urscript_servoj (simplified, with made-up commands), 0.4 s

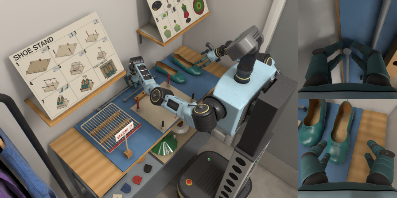R joints -22 38 20 134 -133 69 -90, 452 -321 90, 68 18 -71, 26 -97 0, 93, tips 19 -55 131, 19 54 131, -19 54 131, -19 -54 131. L joints 67 -2 -44 33 33 -78 24, 675 97 36, 27 0 -96, -96 1 -27, 20, tips 19 18 131, 19 -18 131, -19 -18 131, -19 19 131. Torso joints 679. Base. Camera -241 875 1253, 46 -47 -75, -73 -68 -2
right: servoj([-0.3796, 0.6621, 0.3567, 2.3421, -2.3229, 1.1991, -1.5769])
right: rq_move(43)
right: set_thumb([0.019, -0.055, 0.131])
right: set_index([0.019, 0.054, 0.131])
right: set_middle([-0.019, 0.054, 0.131])
right: set_ring([-0.019, -0.054, 0.131])
left: servoj([1.1695, -0.0351, -0.7704, 0.5792, 0.5710, -1.3617, 0.4266])
left: rq_move(210)
left: set_thumb([0.019, 0.018, 0.131])
left: set_index([0.019, -0.018, 0.131])
left: set_middle([-0.019, -0.018, 0.131])
left: set_ring([-0.019, 0.019, 0.131])
set_torso([0.679])
set_base([0.000, 0.000, 0.0000])

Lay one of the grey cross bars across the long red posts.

right: servoj([-0.3793, 0.6622, 0.3561, 2.3427, -2.3240, 1.1994, -1.5760])
right: rq_move(42)
right: set_thumb([0.019, -0.055, 0.132])
right: set_index([0.019, 0.055, 0.131])
right: set_middle([-0.019, 0.055, 0.131])
right: set_ring([-0.019, -0.055, 0.131])
left: servoj([1.0781, 0.1264, -0.7471, 0.8756, 0.5751, -1.4638, 0.4485])
left: rq_move(221)
left: set_thumb([0.019, 0.015, 0.131])
left: set_index([0.019, -0.015, 0.130])
left: set_middle([-0.019, -0.015, 0.130])
left: set_ring([-0.019, 0.016, 0.131])
